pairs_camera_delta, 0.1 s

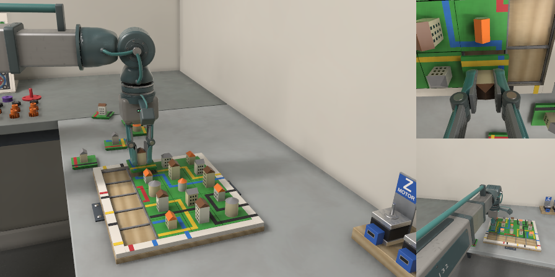R -142 37 836, -2 92 38, -93 12 -35, 17. Base. Camera 404, 2 -93 -38

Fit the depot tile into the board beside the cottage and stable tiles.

position x=+0 y=+8 z=+3 rotation rx=+0.0 ry=+0.5 rz=+0.2 grip=-17 | base forward=+0 left=+0 turn_left=+0.0
